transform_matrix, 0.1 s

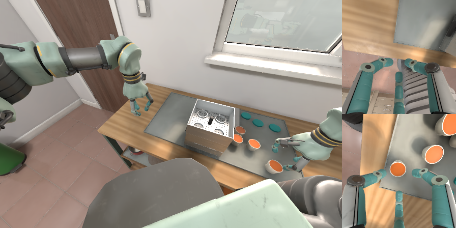R 146 -525 839, 0 0 -100, 64 -77 0, 65, tips 0 -40 146, 35 20 147, -35 20 147. L 498 3 933, -1 0 -100, 2 -100 0, 31, tips 0 23 146, 21 -12 147, -20 -12 146. Base. Camera 101 -25 1298, 66 -19 -73, -28 -96 0
right matrix: 0.766 0.642 -0.001 0.146 0.642 -0.766 0.002 -0.525 0.000 -0.002 -1.000 0.839; gripper: 0.065; thumb: 0.000 -0.040 0.146; index: 0.035 0.020 0.147; middle: -0.035 0.020 0.147
left matrix: 1.000 0.024 -0.005 0.498 0.024 -1.000 0.004 0.003 -0.005 -0.005 -1.000 0.933; gripper: 0.031; thumb: 0.000 0.023 0.146; index: 0.021 -0.012 0.147; middle: -0.020 -0.012 0.146
base: 0.000 0.000 0.000

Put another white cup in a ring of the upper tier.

right matrix: 0.767 0.642 0.001 0.146 0.642 -0.767 0.002 -0.525 0.001 -0.001 -1.000 0.808; middle: -0.035 0.021 0.147
left matrix: 1.000 0.024 -0.005 0.497 0.024 -1.000 0.005 0.003 -0.005 -0.005 -1.000 0.933; index: 0.021 -0.012 0.146; middle: -0.020 -0.011 0.146
